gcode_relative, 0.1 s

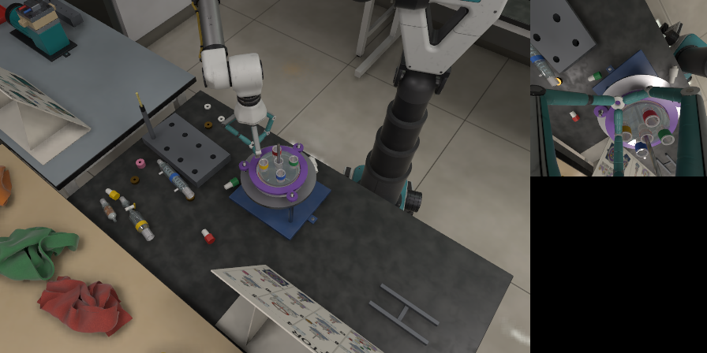R 283 -412 163, 2 3 -100, -1 100 3, 16, tips 0 -14 164, 13 7 166, -13 7 167. Base. Camera 988 -135 1130, -53 -19 -82, -30 95 -2

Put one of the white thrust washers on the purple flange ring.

G91 G1 X11.1 Y-3.0 Z-0.3 A-0.4 B0.4 C-0.1 S1.6
